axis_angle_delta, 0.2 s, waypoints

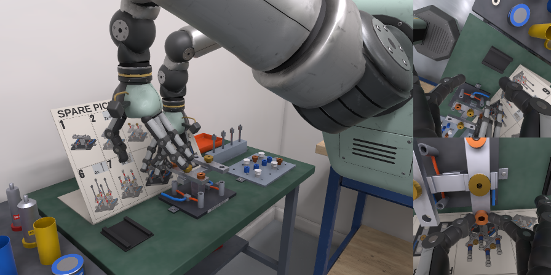R 545 68 112, 0 1 -100, -2 100 1, 16, tips 0 -19 145, 23 82 144, 0 15 146, -23 87 142. L 423 272 223, 1 0 -100, 90 44 1, 50, tips 0 35 145, 23 -99 133, 0 -33 147, -23 -96 135. Base. Camera -47 613 463, 62 -71 -33, -75 -66 2

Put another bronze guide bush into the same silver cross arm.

right position: 0.0 0.0 0.0; gripper: 0.1; thumb: 0.0 0.2 -0.1; index: 0.0 0.0 0.0; middle: 0.0 -0.3 -0.1; ring: 0.0 0.0 0.0
left position: 0.0 0.0 0.0; gripper: 5.0; thumb: 0.0 0.0 0.0; index: 0.0 -0.5 -0.5; middle: 0.0 -0.1 0.0; ring: 0.0 -0.4 -0.4
base: 0.0 0.0 0.0
